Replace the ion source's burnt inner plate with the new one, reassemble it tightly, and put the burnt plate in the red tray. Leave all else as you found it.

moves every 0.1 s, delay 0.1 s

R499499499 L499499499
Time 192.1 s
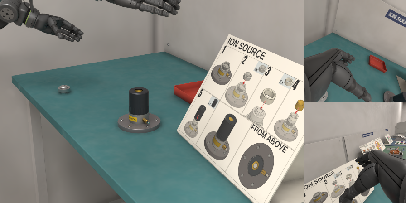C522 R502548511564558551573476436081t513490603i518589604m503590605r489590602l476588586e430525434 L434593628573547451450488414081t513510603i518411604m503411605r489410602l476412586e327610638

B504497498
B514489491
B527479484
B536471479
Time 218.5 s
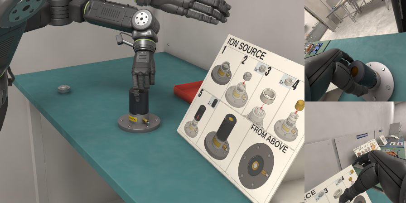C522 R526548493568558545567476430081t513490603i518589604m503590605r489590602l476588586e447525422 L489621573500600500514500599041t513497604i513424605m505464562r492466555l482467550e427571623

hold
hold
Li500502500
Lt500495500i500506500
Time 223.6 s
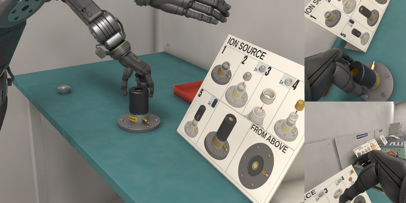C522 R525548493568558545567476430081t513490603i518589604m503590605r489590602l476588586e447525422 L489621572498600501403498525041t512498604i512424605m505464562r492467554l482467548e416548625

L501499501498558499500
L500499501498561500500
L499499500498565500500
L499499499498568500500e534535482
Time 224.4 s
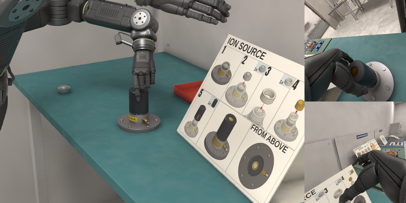C522 R526548493568558545567476430081t513490603i518589604m503590605r489590602l476588586e447525422 L490621573500600501510499599041t512497604i512424605m505464562r492466555l482468550e427571624

L498499500
hold
hold
Lt500496500i500506500
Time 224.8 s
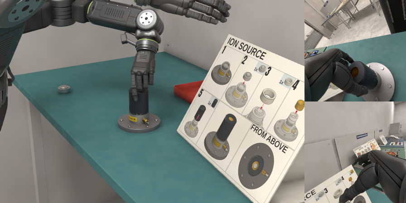C522 R525548493568558545567476430081t513490603i518589604m503590605r489590602l476588586e447525422 L489621573500600500521500598041t512497604i512424605m505464562r492466555l482468550e429570622

Li500507500
Lt500496500i500506500
Lt500497500i500501500
Lt501500500i501503500
Lt501492500i501511500m500500499r500500499l500499499
Lt501483499i501519498m500500497r500500497l500500498
Lt501479498i502523497
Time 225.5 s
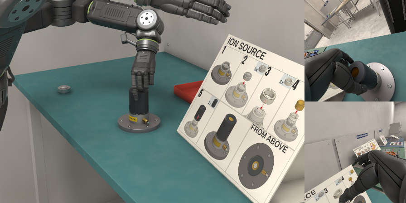C522 R526548493568558545567476430081t513490603i518589604m503590605r489590602l476588586e447525422 L489621572500600500521500598034t512494604i513429605m505464562r492466555l482467550e429570622

L499500501500491500500m500500497l501500498
L499500501501470500500t501478497i502523496m500500497r500500498l501500498
L499500501501448500500t502478497i502523496r500500498e469487524
L499499501500434499500m500500497r500500498l500500498
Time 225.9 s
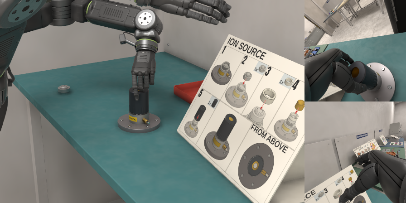C522 R526548493568558545567476430081t513490603i518589604m503590605r489590602l476588586e447525422 L489621572499600500510500599033t512492605i513431605m505464558r492466552l483467547e427570623

L499499501499431499500e465462517
L499499501499436499500m500500498r499500498l500500498
L498500500499441499500
L497500500499445499500m500499498r500499498l500499499e495452485
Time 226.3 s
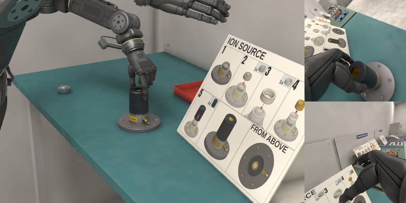C522 R525548493568558545567476430081t513490603i518589604m503590605r489590602l476588586e447524422 L490621573499600501439498579032t513492605i513431605m505464555r492466550l483467545e416559629

L497500500499447499500e500474489
L498500500499447499500
L499499500500441499500
L499499500500435499500r499499499l500499499
